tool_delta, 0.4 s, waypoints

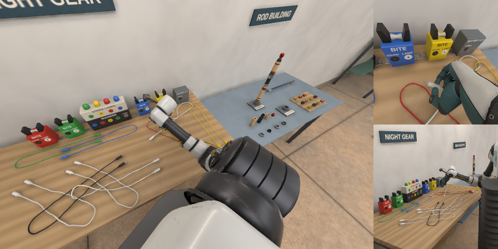R -151 577 548, -39 92 -3, 19 11 97, 0, tips 18 35 105, 19 56 107, 6 45 63, -10 43 56, -22 42 51. Base. Head -51 49. Camera 627, 1 76 65, 100 -1 0

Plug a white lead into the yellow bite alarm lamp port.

R480545487476510563499t501512495i502490495m500500500r500500500l500500500 B500500500
